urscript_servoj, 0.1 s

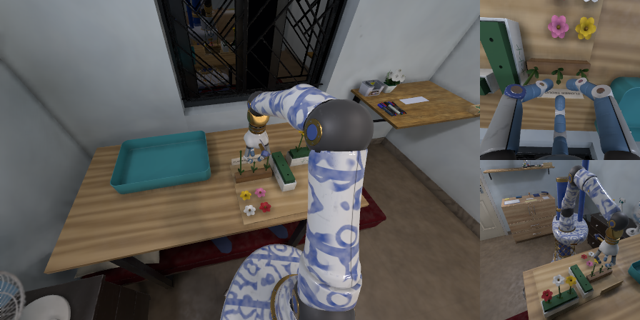R joints -5 30 17 91 -9 60 -56, 535 144 150, 0 0 -100, 17 99 1, 25, tips 0 -21 146, 17 10 146, -17 10 146. Torso joints 475. Base. Camera 18 158 717, 66 6 -75, 9 -100 0
servoj([-0.0803, 0.5262, 0.2939, 1.5815, -0.1644, 1.0531, -0.9814])
rq_move(210)
set_thumb([0.000, -0.021, 0.146])
set_index([0.017, 0.010, 0.146])
set_middle([-0.017, 0.010, 0.146])
set_torso([0.475])
set_base([0.000, 0.000, 0.0000])

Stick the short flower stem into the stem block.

rq_move(206)
set_thumb([0.000, -0.022, 0.147])
set_index([0.019, 0.011, 0.147])
set_middle([-0.019, 0.011, 0.147])
